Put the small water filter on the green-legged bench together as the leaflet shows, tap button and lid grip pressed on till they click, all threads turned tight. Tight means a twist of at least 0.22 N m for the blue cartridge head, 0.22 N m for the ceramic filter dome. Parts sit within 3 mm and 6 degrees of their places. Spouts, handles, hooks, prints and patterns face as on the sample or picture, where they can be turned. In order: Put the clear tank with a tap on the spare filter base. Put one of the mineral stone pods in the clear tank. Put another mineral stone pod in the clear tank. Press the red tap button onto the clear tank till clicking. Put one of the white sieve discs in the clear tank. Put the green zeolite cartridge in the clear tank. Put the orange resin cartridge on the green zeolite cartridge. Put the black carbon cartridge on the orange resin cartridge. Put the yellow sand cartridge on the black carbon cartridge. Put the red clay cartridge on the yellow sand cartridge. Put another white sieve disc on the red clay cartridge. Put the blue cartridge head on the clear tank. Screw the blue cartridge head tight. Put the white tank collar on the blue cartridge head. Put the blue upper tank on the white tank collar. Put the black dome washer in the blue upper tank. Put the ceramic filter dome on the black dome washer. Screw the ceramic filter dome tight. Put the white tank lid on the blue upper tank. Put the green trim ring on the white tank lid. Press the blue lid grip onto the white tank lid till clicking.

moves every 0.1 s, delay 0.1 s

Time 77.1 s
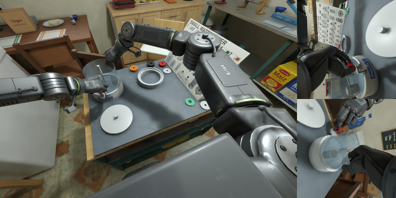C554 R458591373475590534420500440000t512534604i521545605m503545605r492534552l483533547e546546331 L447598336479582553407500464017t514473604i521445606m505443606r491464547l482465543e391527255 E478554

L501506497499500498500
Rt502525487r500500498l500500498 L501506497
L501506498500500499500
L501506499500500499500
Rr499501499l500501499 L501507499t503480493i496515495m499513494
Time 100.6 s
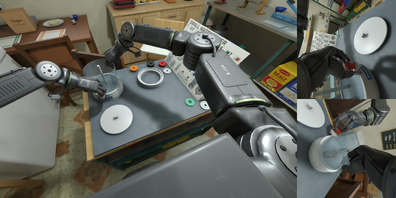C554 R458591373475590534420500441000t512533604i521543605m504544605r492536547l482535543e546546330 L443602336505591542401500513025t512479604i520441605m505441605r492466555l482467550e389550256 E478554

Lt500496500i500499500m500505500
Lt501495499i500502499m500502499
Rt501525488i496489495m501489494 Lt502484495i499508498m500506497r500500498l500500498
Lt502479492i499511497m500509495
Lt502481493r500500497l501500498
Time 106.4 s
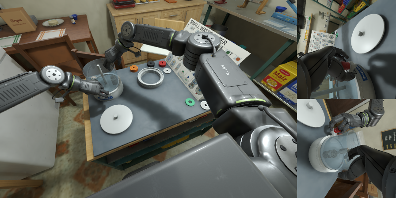C554 R458591373475591534420500441049t513509605i520571605m506571606r492534552l482534548e546546330 L444607336505591541401500513045t512488605i521428605m505434606r492466552l482466546e390552257 E478554

Rl500500501 L500499498l500500501
Rr500500502l500500501 Lr500500502l500500501
Li500501500r500500502l501501503
Rt500499500
R501499498 L501499499
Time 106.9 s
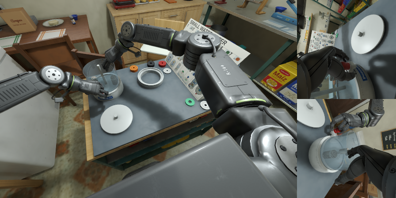C554 R458591373475590534420500441075t513495605i520584605m506583606r492534555l482533550e546546330 L443607336506591541401500513040t513487604i520434605m505435605r492466555l482467549e389552257 E478554

R501497498
R501487499 L501498499
R501474499 L501497499
R505458501498505499500 L501487499
R511448503496511498500e505472497 L499475499500499500500
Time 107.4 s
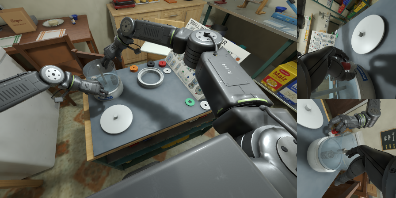C554 R458586373475591534419500441076t513495605i520584605m506583606r492534555l482533550e546545330 L444606336506591541401500513040t513487604i520434605m505435605r492466556l482468550e389552257 E478554

R530457511493519498500e520472497 L492467493498491498500
R549475519491525498500 L482468485496481495500
R564493526491526498500 L470476476494469492500e479483458
R570505528491525498500 L460486469493462490500e477487446
R570516527492522498500 L452494463492458488500e478491436
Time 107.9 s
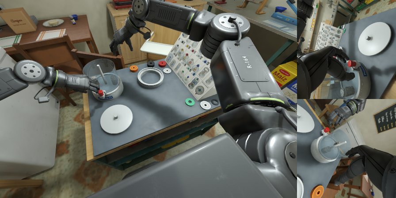C554 R476574381488595530405498469076t513495605i520584605m506583606r492534555l482533550e557535329 L436595331501593537401506487040t513487604i520434605m505435605r492466556l482468550e384546249 E478554

R568523527492520498500 L446497459492457487500e482496430
R565531526492520498500 L443498456494457487500e488500428
R563536526491523499500 L442498455496457486500e494505425
R562540525490526500500 L442498455498457486500
R561543524490528501500 L442498455499457485500
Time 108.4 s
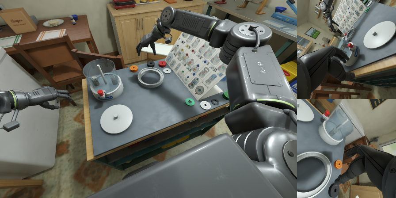C554 R506586393498598519400497502076t513495605i520584605m506583606r492534555l482533550e573539327 L411594313498596529433520429040t513487604i520434605m505435605r492466556l482468550e377544217 E478554

R559546523490527501500 L444499457500458486500
R557547523490526501500e509521498 L448499460501461487500
R552544521492523501500e502520500 L458499468501469490500
R545539518493520501500e498518500 L469499476501477493500
R534531514495515500500 L482499486500487496500
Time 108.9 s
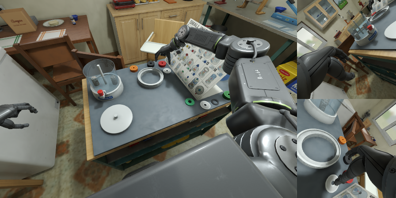C553 R530605403500600504409498541076t513495605i520584605m506583606r492534555l482533550e579548326 L389593296501596529487529405040t513487604i520434605m505435605r492466556l482468550e382550189 E478554

R524522510497511500500
R514512505
hold
hold
R500499499500500500500
